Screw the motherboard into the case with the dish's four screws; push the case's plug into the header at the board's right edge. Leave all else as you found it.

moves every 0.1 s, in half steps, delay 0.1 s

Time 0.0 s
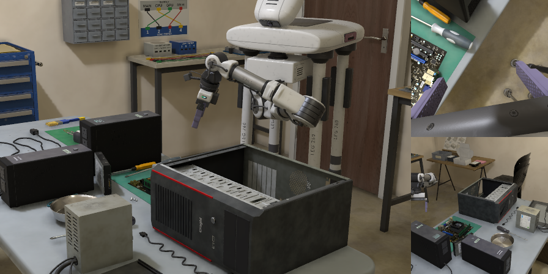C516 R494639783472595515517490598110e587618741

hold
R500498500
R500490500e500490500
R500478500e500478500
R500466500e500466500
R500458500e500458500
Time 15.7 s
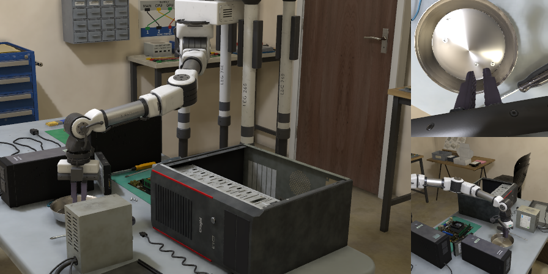C516 R410671656500600496600500504013e481595713

R499502498500500500500
hold
R500500500
R500506500
R500520500
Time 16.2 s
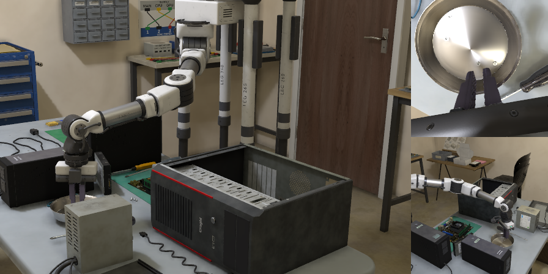C516 R410671656500600496600500504013e480595713

R500530500500498500500
R500530500
R500522500
hold
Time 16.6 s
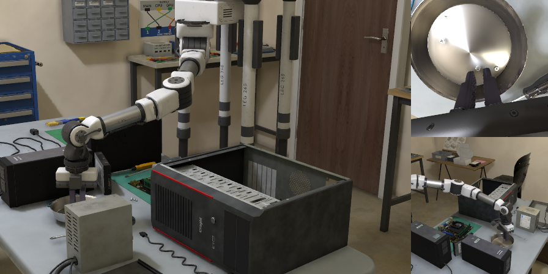C516 R410677656500600496600500505013e479598714

hold
hold
R500500500500500500497
hold
R500500500500500500496
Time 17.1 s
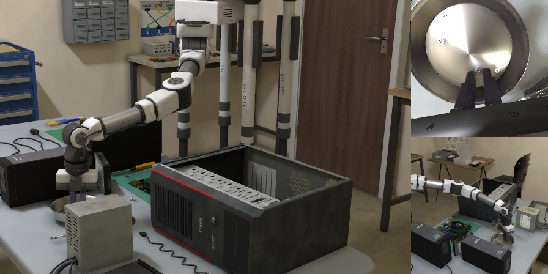C516 R410677656500600496600500505010e479598714

hold
R500500500500500500497
hold
hold
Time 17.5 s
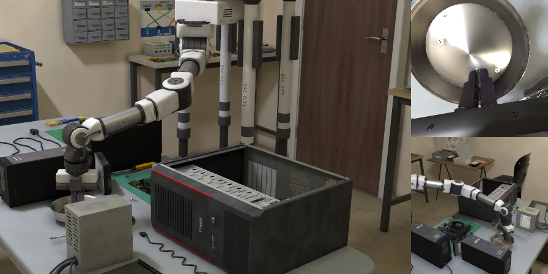C516 R410677656500600496600500505005e479598714

hold
hold
R500500500500500500508
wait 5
R506476503497502502500
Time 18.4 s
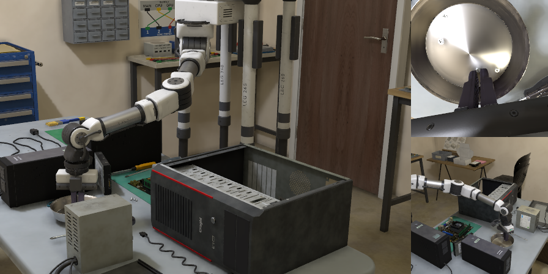C516 R410677656500600496600500505005e479598714

R517454509492504502500
R542448520482508506500e604488488
R561464534477510509500e638496499
R578474543472514512500
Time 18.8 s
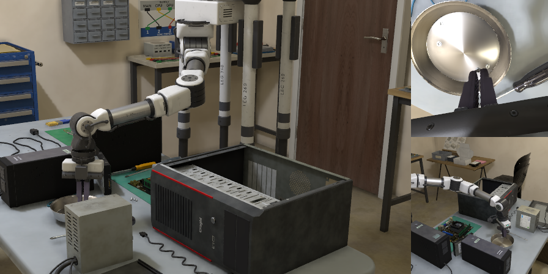C516 R415669658497599488600503501005e489595713

R586476549469516511500
R592480555472518507500
R596486558479518500500
R596496558490518494500e606490543
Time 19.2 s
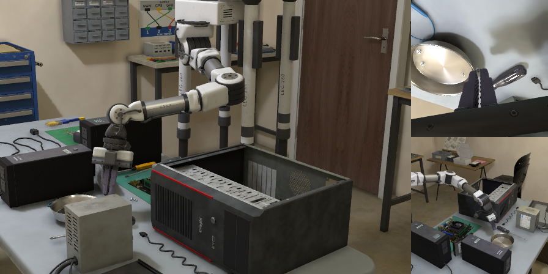C516 R432664668488594469599509488005e520594717

R597504557501518490500e592488544
R597514557511518487500e576482539
R596520555521520484500e565482536
R593526553528518484500e550484531
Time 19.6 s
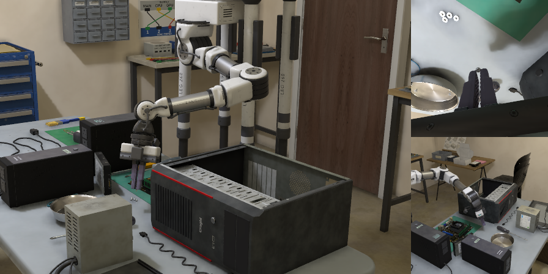C516 R453666681491596474597502474005e543591727

R588530548533518485500
R574528540530514487500
R555520531523512491500
R532512519513506495500
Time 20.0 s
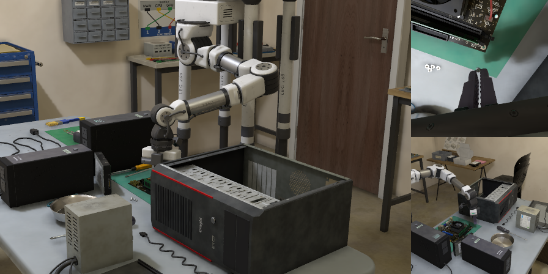C516 R468671689497600493594500465005e549588732

hold
R504502502502500499500
hold
hold
R500516500500502500500
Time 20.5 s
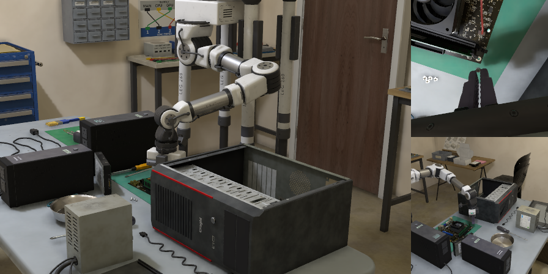C516 R470672691498600496593500464005e550588732

R502532499
R502538499
R502528499
R500520500
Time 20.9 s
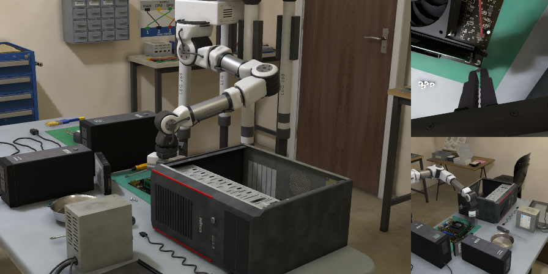C516 R471676690498600496593500463005e549590732

R500512500
R502508499
hold
hold
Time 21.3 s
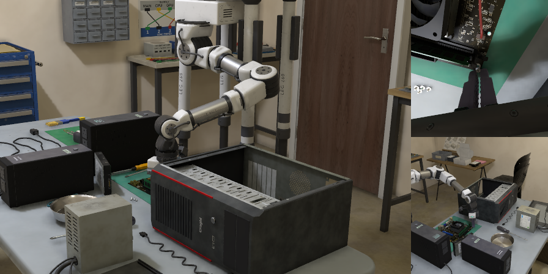C516 R470679690498600496593500463005e549591732

R501500502
R501498502
R502498503
R502500503
R502502503
R501506502
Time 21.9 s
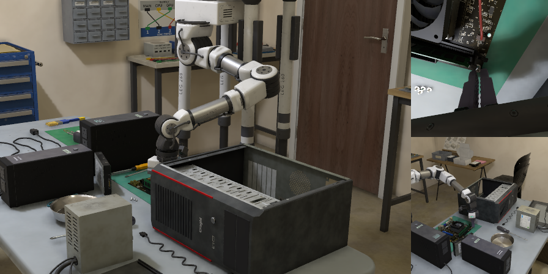C516 R471679691498600496593500463005e549591732

hold
hold
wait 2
R499502498500500500510
R499500498500500500507
